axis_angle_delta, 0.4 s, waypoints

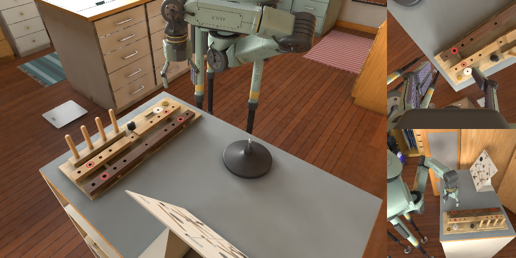R 476 -110 189, 0 1 -100, 53 -85 0, 88. Base. Camera 1224 162 685, -71 -22 -67, -27 96 -2

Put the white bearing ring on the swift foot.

position: -1.8 -6.2 -5.9; rotation: -0.01 0.01 1.00 28.6; gripper: 5.8
base: 0.0 0.0 0.0
